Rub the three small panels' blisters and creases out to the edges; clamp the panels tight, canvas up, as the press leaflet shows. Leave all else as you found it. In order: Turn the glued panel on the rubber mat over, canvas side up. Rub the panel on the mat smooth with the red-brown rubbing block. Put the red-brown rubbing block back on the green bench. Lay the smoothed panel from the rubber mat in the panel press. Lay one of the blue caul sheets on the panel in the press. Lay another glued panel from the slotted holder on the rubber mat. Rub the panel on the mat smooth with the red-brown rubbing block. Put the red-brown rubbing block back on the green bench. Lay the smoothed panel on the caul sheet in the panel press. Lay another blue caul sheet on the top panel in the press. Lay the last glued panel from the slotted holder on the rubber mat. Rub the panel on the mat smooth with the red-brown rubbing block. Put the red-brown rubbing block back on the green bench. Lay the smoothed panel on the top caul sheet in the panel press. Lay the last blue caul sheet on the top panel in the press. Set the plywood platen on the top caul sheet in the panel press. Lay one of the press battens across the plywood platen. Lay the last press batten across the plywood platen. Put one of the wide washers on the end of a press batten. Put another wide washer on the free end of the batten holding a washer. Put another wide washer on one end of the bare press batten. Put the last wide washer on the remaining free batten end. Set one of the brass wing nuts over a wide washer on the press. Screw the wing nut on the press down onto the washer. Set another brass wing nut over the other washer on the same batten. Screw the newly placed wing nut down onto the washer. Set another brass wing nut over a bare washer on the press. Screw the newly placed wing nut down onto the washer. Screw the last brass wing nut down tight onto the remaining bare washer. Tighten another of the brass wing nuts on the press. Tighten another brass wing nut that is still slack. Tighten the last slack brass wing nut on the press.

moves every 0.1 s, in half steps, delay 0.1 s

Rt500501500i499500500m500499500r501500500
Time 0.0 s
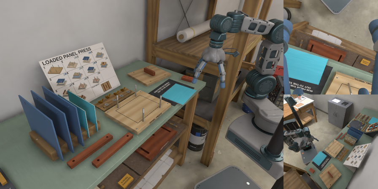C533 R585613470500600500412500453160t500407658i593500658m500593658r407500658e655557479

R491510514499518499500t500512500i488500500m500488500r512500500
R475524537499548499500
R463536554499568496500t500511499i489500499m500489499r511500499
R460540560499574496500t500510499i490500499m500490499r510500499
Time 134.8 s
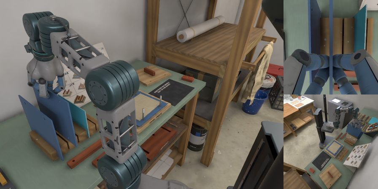C533 R417597399478596518597520513006t500488656i513500656m500513656r488500656e485556345

R558472459501494499500
R535448497506482495500
R513426529510468490500e473496533
R503414547513462491500e467494567
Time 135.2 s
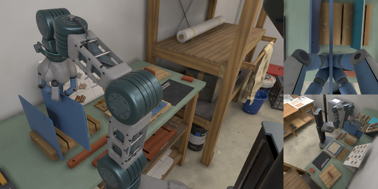C533 R429588392478596519596518522006t500488656i513500656m500513656r488500656e492557339

R502412555514460492500e466496575
R501420551516460493500
R500438550517460495500
R500462552519462496500
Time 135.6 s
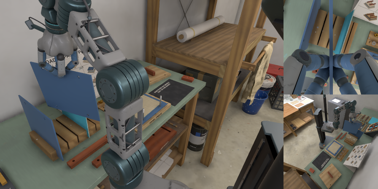C533 R430573401478595522588510547005t500488656i513500656m500513656r488500656e487556350

R503480552521462496500
R503492552523462498500
R504496554523464501500
R505496555524466502500
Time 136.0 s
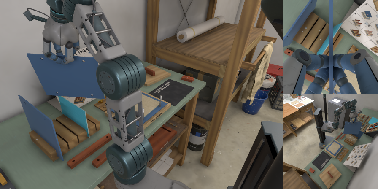C533 R430567414472591530569497572005t500488656i513500656m500513656r488500656e489556359

R505496555525466504500
R504496554527466505500
R505498558528468507500
R505496558528470509500t500519489m501467476
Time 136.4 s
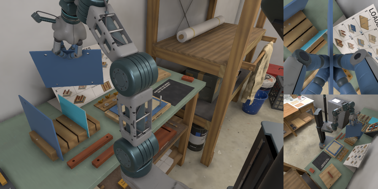C533 R430567426461584538549484586005t500488656i513500656m500513656r488500656e499556363

R505496558528472512500m501467476
R507498560529472514500m501467476
R507498560529474517500m501467476
R505498561529474519500i467500475m501467475e553500513
